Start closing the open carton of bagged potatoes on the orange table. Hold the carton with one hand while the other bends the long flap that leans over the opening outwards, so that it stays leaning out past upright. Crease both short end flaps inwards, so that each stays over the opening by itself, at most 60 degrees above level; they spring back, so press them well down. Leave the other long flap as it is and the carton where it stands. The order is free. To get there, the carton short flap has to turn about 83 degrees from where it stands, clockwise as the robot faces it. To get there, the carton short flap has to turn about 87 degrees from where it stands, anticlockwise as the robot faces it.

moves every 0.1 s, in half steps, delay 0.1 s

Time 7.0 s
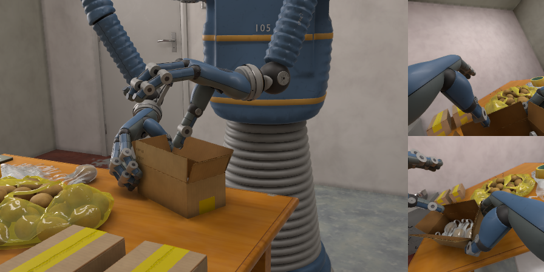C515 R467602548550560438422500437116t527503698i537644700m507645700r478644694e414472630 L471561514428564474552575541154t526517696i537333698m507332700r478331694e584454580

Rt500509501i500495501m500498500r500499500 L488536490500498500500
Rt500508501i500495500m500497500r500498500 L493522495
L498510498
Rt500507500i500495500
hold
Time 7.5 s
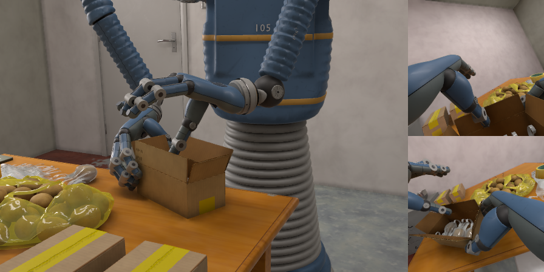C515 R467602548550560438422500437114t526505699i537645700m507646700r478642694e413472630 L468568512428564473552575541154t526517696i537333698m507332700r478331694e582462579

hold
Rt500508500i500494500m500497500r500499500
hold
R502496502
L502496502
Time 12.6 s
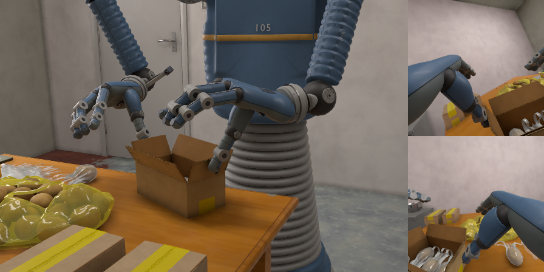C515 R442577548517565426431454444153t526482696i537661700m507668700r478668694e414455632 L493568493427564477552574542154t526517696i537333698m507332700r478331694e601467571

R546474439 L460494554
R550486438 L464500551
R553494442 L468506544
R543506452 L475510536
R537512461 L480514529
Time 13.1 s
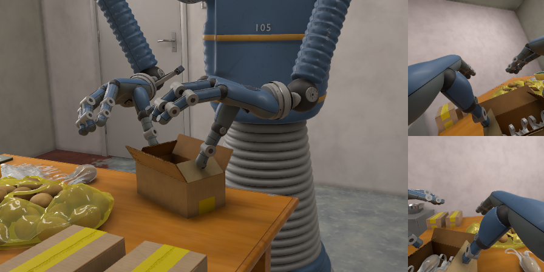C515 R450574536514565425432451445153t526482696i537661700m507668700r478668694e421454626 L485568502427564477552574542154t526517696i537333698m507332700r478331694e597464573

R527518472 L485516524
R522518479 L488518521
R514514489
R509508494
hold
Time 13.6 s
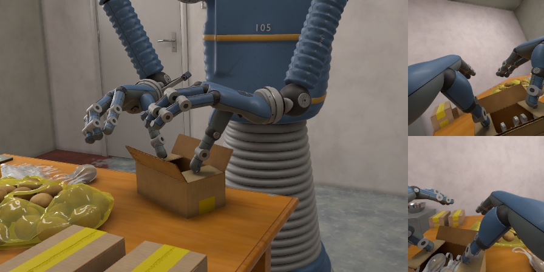C515 R454578531514565425432452445153t526482696i537661700m507668700r478668694e426458622 L482572506427564477552574542154t526517696i537333698m507332700r478331694e595467573

hold
hold
hold
R499488506 L506490499
R494482511498498500500t501500500 L511482494
R491476516 L514478489
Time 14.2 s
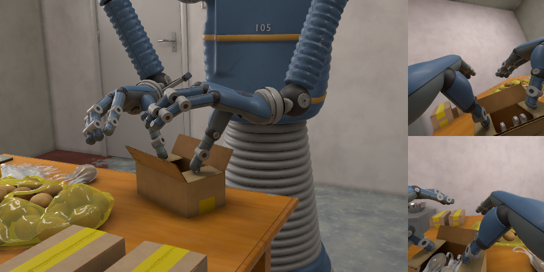C515 R455578531514565425432451445153t526482696i537661700m507668700r478668694e426458621 L482572506427564478552574542154t526517696i537333698m507332700r478331694e595467573

R490476519 L515476486
R491478516 L514480489
R491482516t499500500 L512482489
R491484514 L512486489
R493486514 L512486489
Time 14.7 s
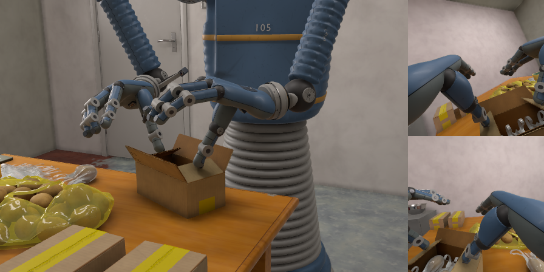C515 R452574534515564425432451445153t527482696i537661700m507668700r478668694e424455624 L484568503427564478552574542154t526517696i537333698m507332700r478331694e596464573

R491488514 L514488489
R491488516 L514486489
R491490516 L514488489
R492488518 L516486488
R493478526 L524478489
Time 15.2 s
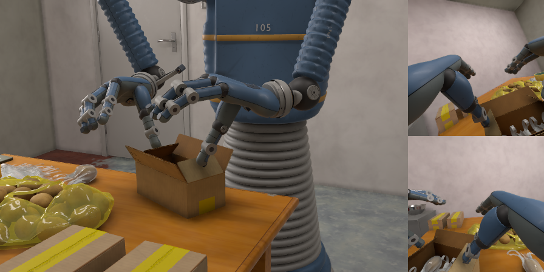C515 R450573536515564425432451445153t526482696i537661700m507668700r478668694e422453626 L486567500427564478552574542154t526517696i537333698m507332700r478331694e598463573

R493464536 L536464486
R495442554 L554442484
R497424572 L572424481
R496412585 L581412478e556442496
R495406591 L587404477e559436500
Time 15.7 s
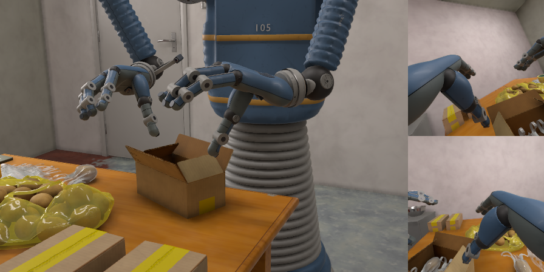C515 R449564545514564425432451445153t526482696i537661700m507668700r478668694e418447630 L495558497427564477552574542154t526517696i537333698m507332700r478331694e602457572

R497406589 L587404475
R496408585i500506498 L585408476
R497424572 L572422481
R498440556 L554438486
R499462535 L535462492
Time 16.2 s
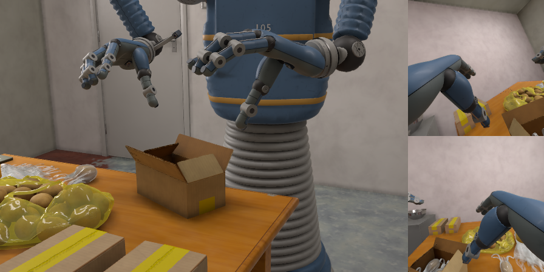C515 R448548561514564425432451445153t526482696i537664700m507668700r478668694e413432643 L510542492427564477552574542154t526517696i537333698m507332700r478331694e614442573

hold
hold
hold
hold
hold
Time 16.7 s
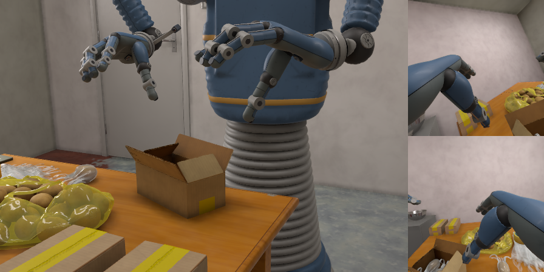C515 R447545564515564425432451445153t526482696i537664699m507668700r478668694e411428647 L513539491427564478552574542154t526517696i537333698m507332700r478331694e616439574

hold
hold
hold
R502496502
hold
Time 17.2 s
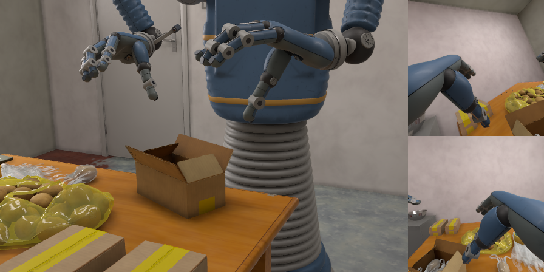C515 R447545564515564425432451445153t526482696i537664699m507668700r478668694e411428647 L513539491427564478552574542154t526517696i537333698m507332700r478331694e617439574

hold
hold
hold
hold
hold
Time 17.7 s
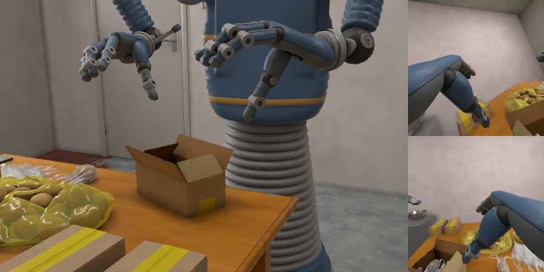C515 R447545564515564425432451445153t526482696i537664699m507668700r478668694e411428647 L513539491427564478552574542154t526517696i537333698m507332700r478331694e617439574

done
